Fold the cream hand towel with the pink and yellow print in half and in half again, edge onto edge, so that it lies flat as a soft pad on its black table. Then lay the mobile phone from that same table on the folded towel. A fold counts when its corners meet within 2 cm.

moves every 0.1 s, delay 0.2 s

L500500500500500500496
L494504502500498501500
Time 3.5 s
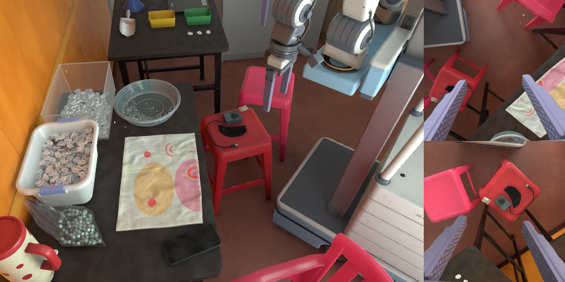C548 R557654544500600500440500420080e620555547 L544646419500600500440500420080e591547463

L484510505501496502493
L469518509501492504500
L456526511502489506492
L447532514502487507500
L443535515502485508493
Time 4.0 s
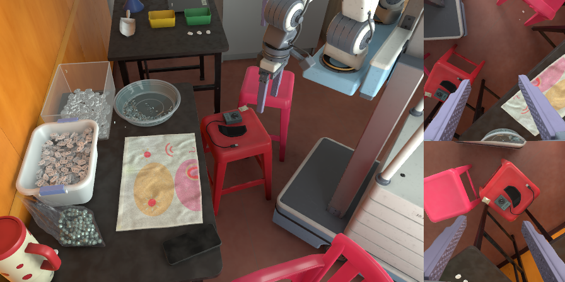C548 R557654544500600500440500420080e620555547 L536651421496600501447499415061e586548460

L441535516502485508500
L441535516502485508492
L440535516502485509500
L440535516502484509493
L441535515502484509500
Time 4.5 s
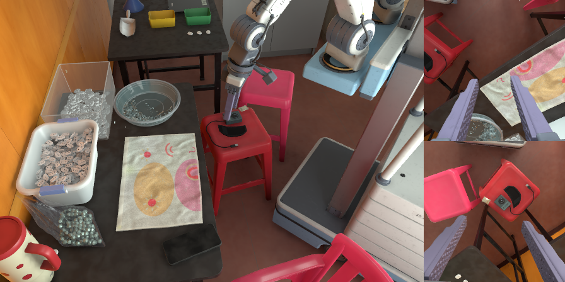C548 R557654544500600500440500420080e620555547 L510667428485599502467497406046e568556454

L441535515502485509493
L441535515502485508500
L442536516502485508496
L444537516502486508500
L448537516502487508500
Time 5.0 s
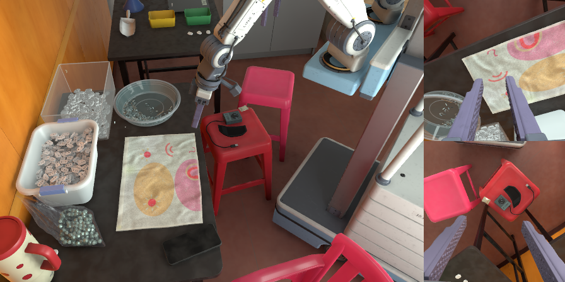C548 R556654544500600500440500420080e620555547 L485682434474596500490497401028e550568454

L452538517501489507500
L455540518501490506500
L462538517501492505500
L469532514501493504500
L480521509501495503500
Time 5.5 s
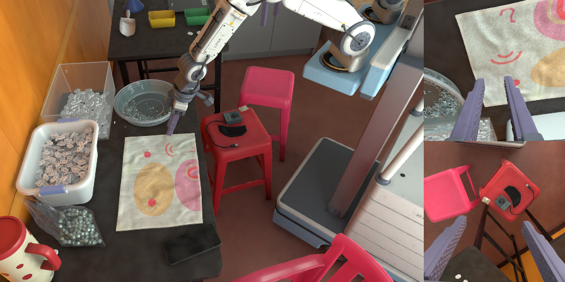C548 R556654544500600500440500420080e620555547 L465699442465594497507499400028e535586457

L489511506
hold
hold
L500500500
hold
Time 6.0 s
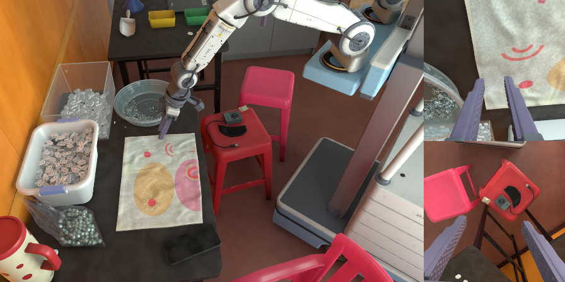C548 R557654544500600500440500420080e620555547 L459705444463593496511500401028e531592458

L500501500
L499508503
L499514506
L499516506
L499513504
L499511502
L500510501
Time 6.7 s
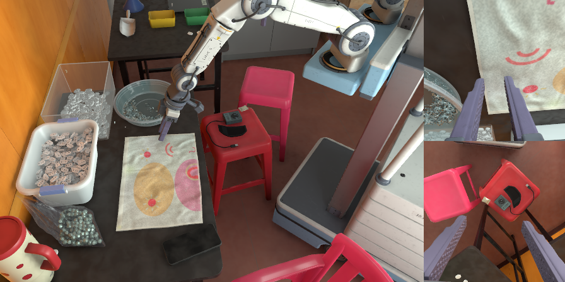C548 R556654544500600500440500420080e620555547 L459709446463593496511500401028e530595459

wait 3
L500502500
L500503500
L500504500
hold
hold
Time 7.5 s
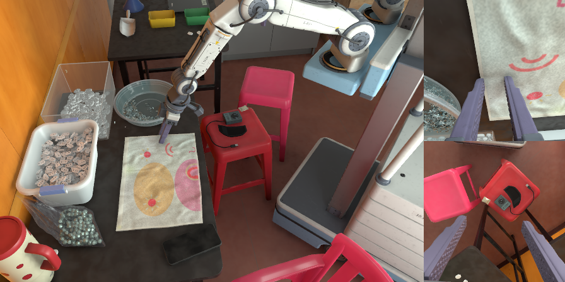C548 R557654544500600500440500420080e620555547 L459712446463593496511500401028e529597459

L501504498500500500491
L501504497500500500490
L501504496500500500490
L501504496500500500491
L501504495
L501504495500500499495
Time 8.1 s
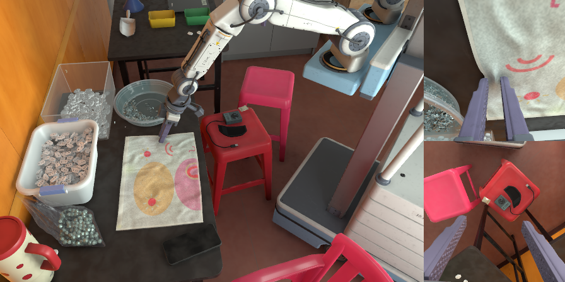C548 R557654544500600500440500420080e620555547 L459712445462592496511500401008e529597458

L502504495500500499500
L502504495
L502504496
L502502496
L502493491
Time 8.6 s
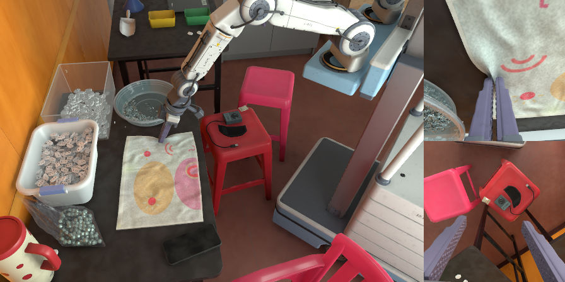C548 R557654544500600500440500420080e620555547 L459712444462593496511500401004e529597457

L503483484
L503477472
L504477462
L505482452
L505485447
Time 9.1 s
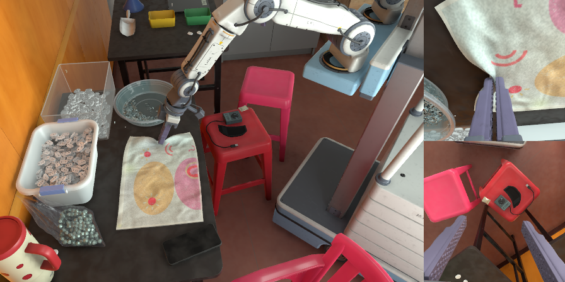C548 R556654544500600500440500420080e620555547 L460706435463593496511500401003e532593453

L506489443
L506493441
L505496440
L505499440
L505502441
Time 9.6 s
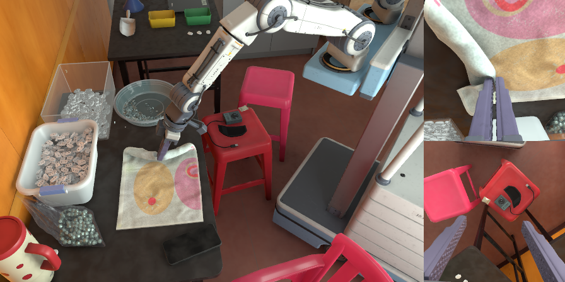C548 R557654544500600500440500420080e620555547 L462701411463593496511500401003e536595440

L505505442
L505508445
L506511448
L505512453499500501500
L505511459
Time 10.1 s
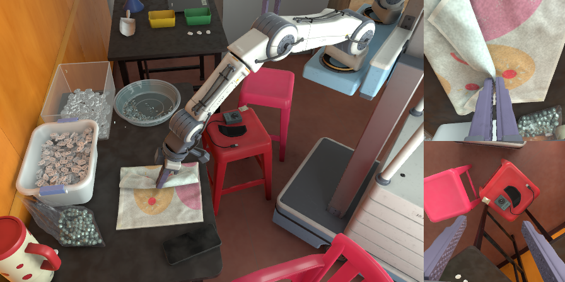C548 R557654544500600500440500420080e620555547 L464704386463593496511500401003e539608427

L504509465499500501500
L503506471499500501500
L502504481499500501500
L501502491499500501500
hold
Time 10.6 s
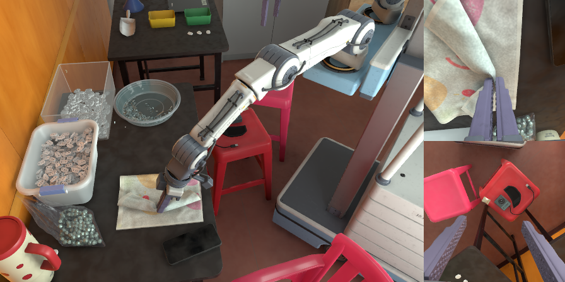C548 R556654544500600500440500420080e620555547 L466707372462592495511499401003e542623420

hold
hold
L500500500500500500540
L500501501500500500540
L500501501500500500540
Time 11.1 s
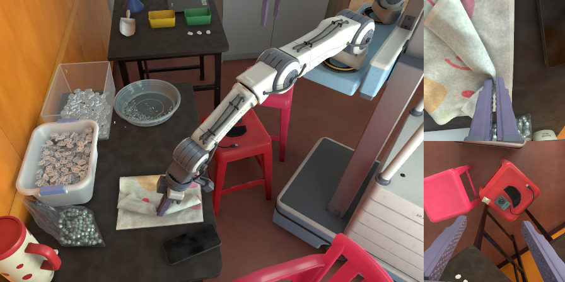C548 R556654544500600500440500420080e620555547 L466707371461592495511499401006e542623420

L500502501500500500514
L500504496499500501500
L501506491498500502500
L502504484497500504500
L502501480496500505500
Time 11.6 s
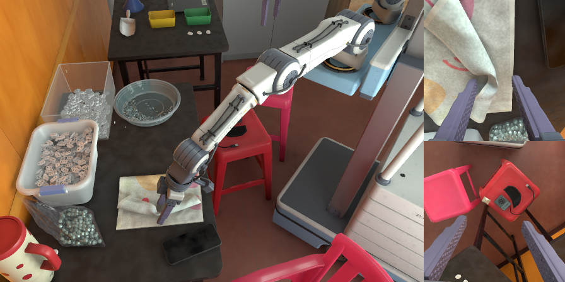C548 R556654544500600500440500420080e620555547 L466709370461592494511498401050e543624420

L503499478495500505500
L503499478495500506500
L503498478495500506500
L503496478495500506500
L502490481496500504500
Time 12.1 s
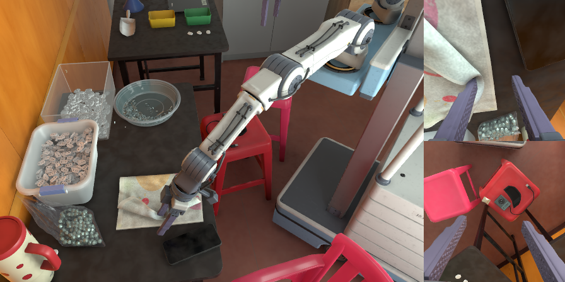C548 R557654544500600500440500420080e620555547 L468709361453588488511492401050e545625417

L502483485497500503500
L501477488
L501477492
L500483496
hold
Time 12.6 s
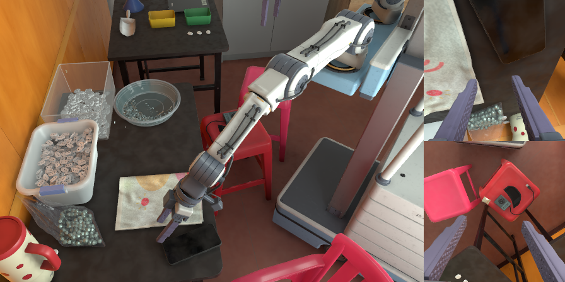C548 R556654544500600500440500420080e620555547 L468702355450585485511489401050e548623415

hold
hold
L505499509504488498500
L510498518509475495495
L514496527512466494500
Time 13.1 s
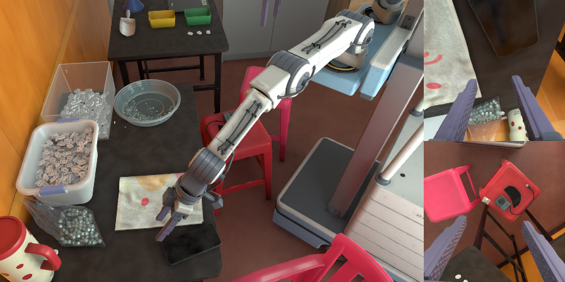C548 R556654544500600500440500420080e620555547 L469700355451586484514490402050e547620415

L516496529513463493494
L517497531513462493500
L517497531513461492500
L517499532514461493500
L517501532514461493500
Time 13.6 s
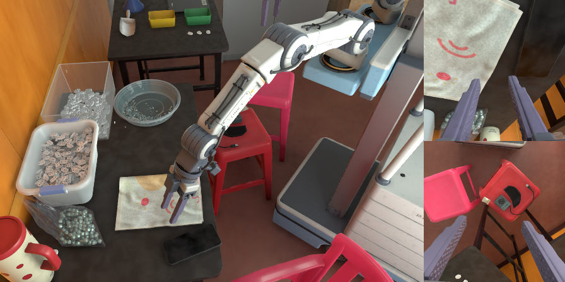C548 R556654544500600500440500420080e620555547 L475699367470593479562503422040e544605423

L517504533514461493500
L517506535514461492500
L517509536514461493500
L517512536513462493500
L516513534512464493500
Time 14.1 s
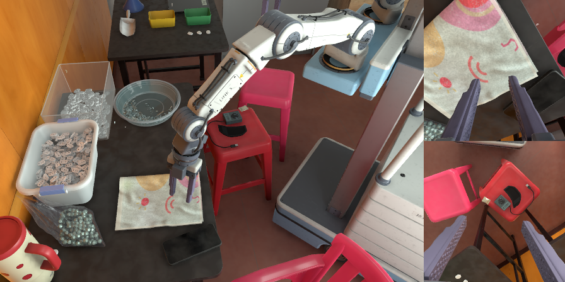C548 R557654544500600500440500420080e620555547 L482701382490599488595506470040e541602428

L514512531511469494500
L509508521508479496500
hold
hold
hold
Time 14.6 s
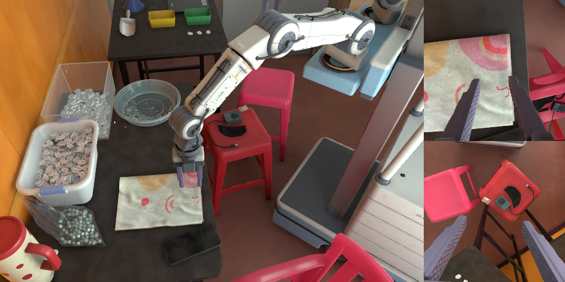C548 R557654544500600500440500420080e620555547 L487705393500600500599500510040e539604429

hold
L501508496
L501515494500501500500
L501518493
L501515496
L501512498500501500500
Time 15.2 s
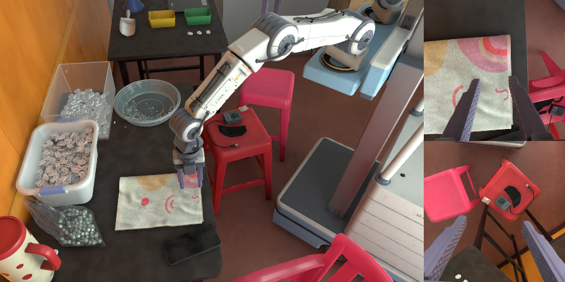C548 R556654544500600500440500420080e620555547 L488708392500600500599500510040e539607428

L500511499500501500492
L498507499
L497504500500500500490
L496504500
L495504501500500500490
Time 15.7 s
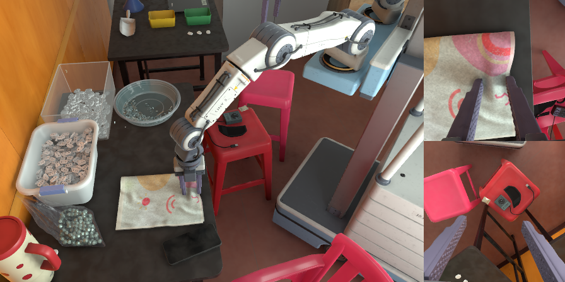C548 R557654544500600500440500420080e620555547 L487712391500600500600500509024e538611427

L494504500500500500490
L495504501500500500494
L495504500
L495504501500500500495
L495504500500500500495
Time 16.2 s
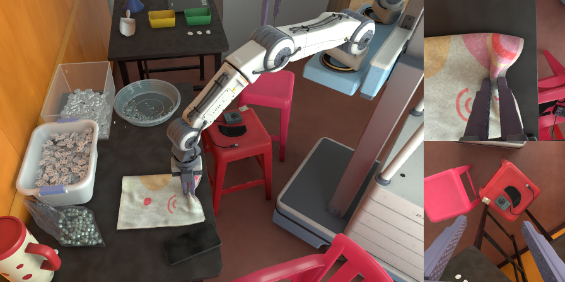C548 R557654544500600500440500420080e620555547 L485712391500600500600500509010e538613428

L495504501
L496504501
L498501501
L506490502
L516477504500500501500
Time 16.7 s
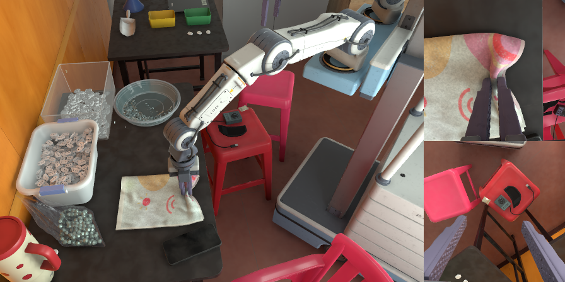C548 R557654544500600500440500420080e620555547 L484712391500600500600500509008e537615428

L529468505500500503500
L538467507500500506500
L545471509500500507500
L548474510499500508500
L543479509499500507500
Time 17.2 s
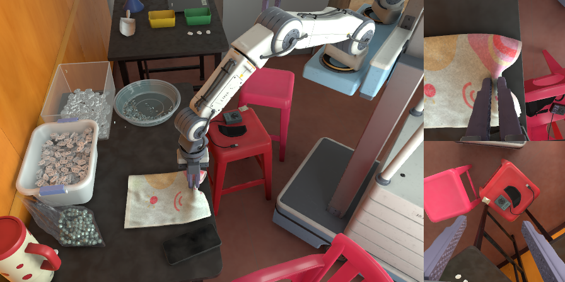C548 R556654544500600500440500420080e620555547 L493702392495600500599505509008e545592429

L536484507499500506500
L522491505
hold
hold
hold
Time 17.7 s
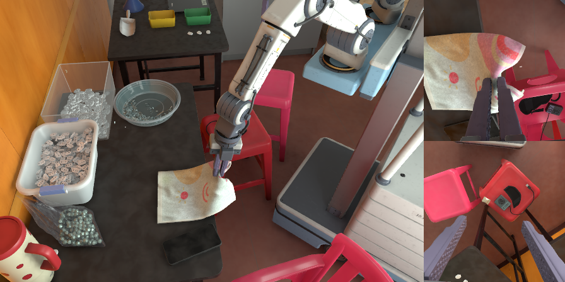C548 R557654544500600500440500420080e620555547 L508694395486599498599514509008e555578430

hold
hold
hold
hold
L486501500501499499500
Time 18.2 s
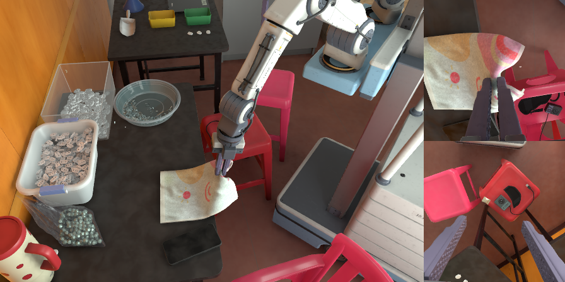C548 R557654544500600500440500420080e620555547 L509695396486599498599514509008e555578430

L470503500501499497500
L457507499501498495500
L453512499500499494500
L454516497500499495500
L457520497500500495500
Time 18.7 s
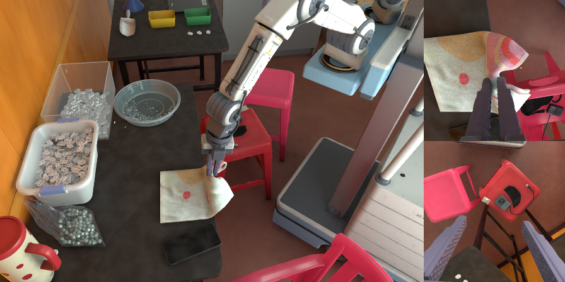C548 R556654544500600500440500420080e620555547 L498696395490600499599510510008e547587431

L463518496500500496500
L468515497500500497500
L473511496
L476509497500500499500
L484506498
